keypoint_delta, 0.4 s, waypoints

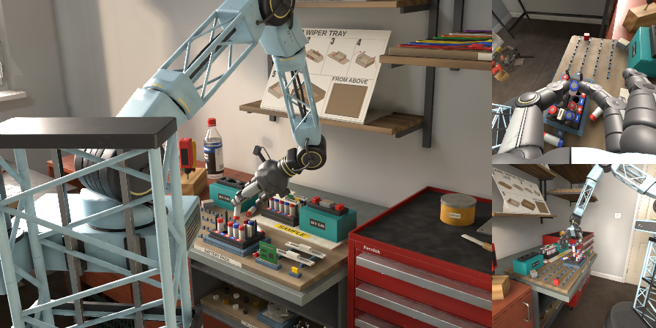R -43 623 1596, -73 61 30, 47 13 87, 12, tips 0 -19 175, 30 95 176, 0 16 177, -30 97 176. Base. Camera 1633, -1 31 95, 100 4 0

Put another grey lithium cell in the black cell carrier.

R501518500514514500498505482t500515494i500500499m500476489r500500500 B500500500
